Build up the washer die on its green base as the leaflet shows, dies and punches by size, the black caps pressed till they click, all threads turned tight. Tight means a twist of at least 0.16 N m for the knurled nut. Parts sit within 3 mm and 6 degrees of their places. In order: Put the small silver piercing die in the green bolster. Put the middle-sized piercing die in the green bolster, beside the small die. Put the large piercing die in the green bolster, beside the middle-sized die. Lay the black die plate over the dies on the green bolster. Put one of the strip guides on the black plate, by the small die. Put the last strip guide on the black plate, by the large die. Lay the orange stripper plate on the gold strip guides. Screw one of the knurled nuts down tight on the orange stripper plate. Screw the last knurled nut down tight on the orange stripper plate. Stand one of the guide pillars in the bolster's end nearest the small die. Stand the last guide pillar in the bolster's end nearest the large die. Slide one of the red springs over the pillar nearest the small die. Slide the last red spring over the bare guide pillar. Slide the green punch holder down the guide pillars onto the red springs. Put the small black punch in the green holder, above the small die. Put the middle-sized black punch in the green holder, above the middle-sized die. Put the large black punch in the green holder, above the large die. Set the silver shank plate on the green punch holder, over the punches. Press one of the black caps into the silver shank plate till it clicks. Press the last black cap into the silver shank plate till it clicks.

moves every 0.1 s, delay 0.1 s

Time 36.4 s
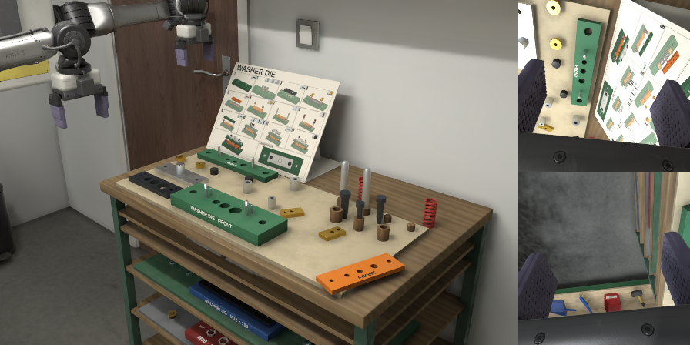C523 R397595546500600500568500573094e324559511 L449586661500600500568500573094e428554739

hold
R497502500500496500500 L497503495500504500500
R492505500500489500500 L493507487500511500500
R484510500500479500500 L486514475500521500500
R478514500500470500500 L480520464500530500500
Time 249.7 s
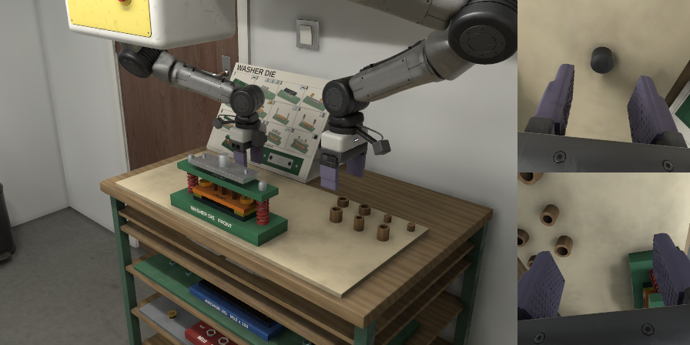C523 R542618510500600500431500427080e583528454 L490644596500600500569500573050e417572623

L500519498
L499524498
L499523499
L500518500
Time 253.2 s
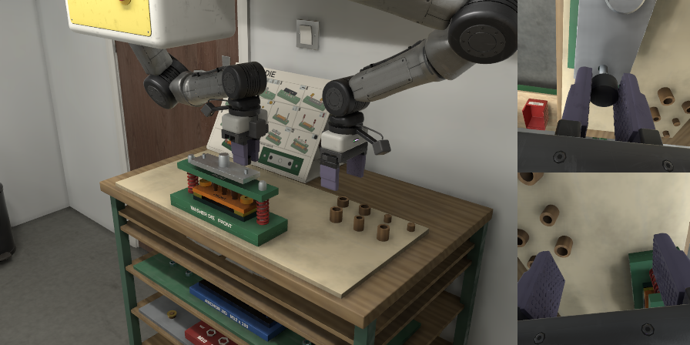C523 R542618510500600500431500427080e583528454 L490615531500600501569500573023e440585593

hold
hold
L500504500
L500508501
L500509500
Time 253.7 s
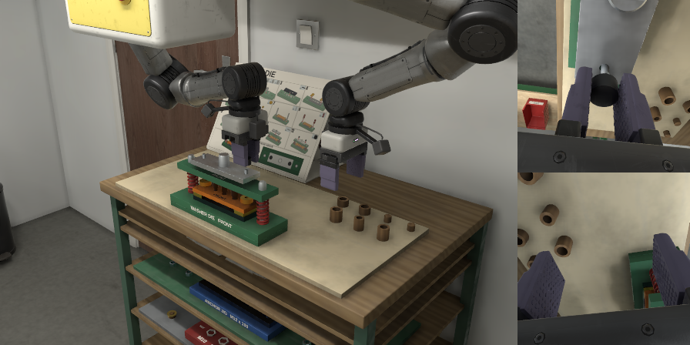C523 R542618510500600500431500427080e583528454 L490616531500600500569500573023e439585593

L500507500
L500506500
L499506500
hold
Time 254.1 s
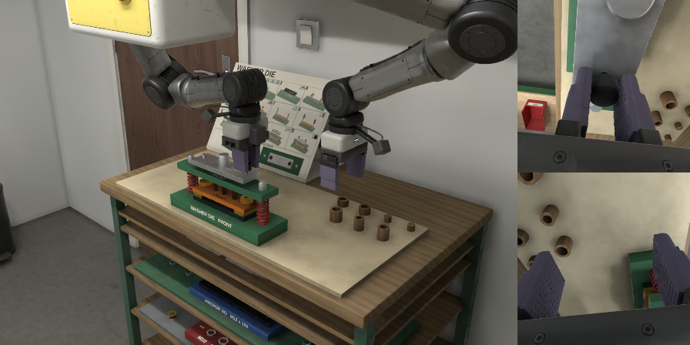C523 R542618510500600500431500427080e583528454 L490619531500600500569500573023e439586593

hold
hold
L500502500
L500504500
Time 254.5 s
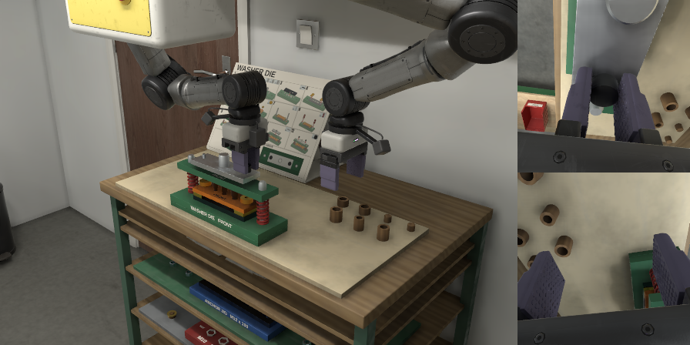C523 R542618510500600500431500427080e583528454 L490620531500600500569500573023e438586593

L500507500
L500508500
hold
hold
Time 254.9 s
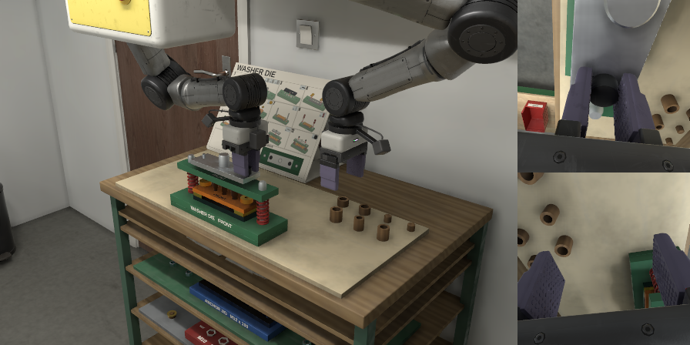C523 R542618510500600500431500427080e583528454 L490621531500600500569500573023e438586593

L499502499
L499498499
L499497499
hold
L500497500
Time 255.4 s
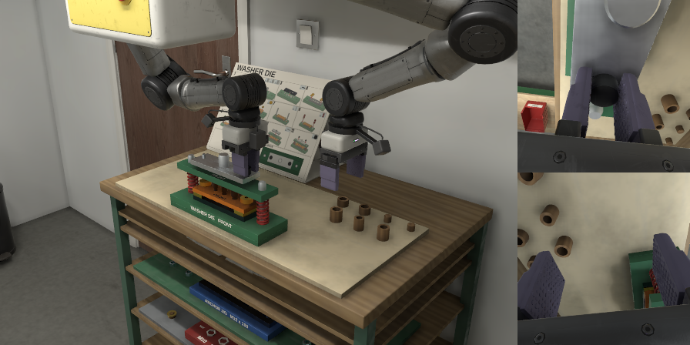C523 R542617510500600500431500427080e583528454 L490621531500600500569500573023e438586593

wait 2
L500499500
L500500500499500500517
hold
L500500500500500500500
hold
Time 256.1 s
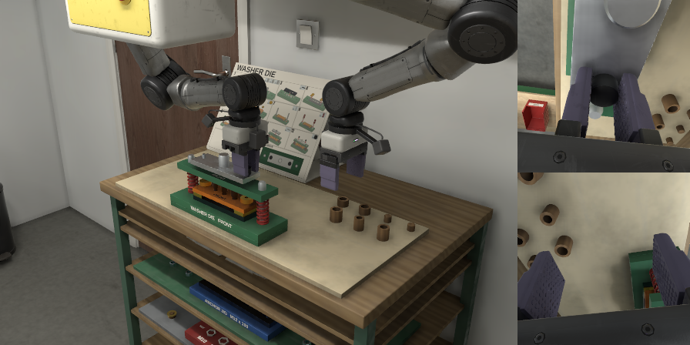C523 R542617510500600500431500427080e583528454 L490621531500600500569500573028e438586593

hold
hold
hold
hold
L500488500500500500510
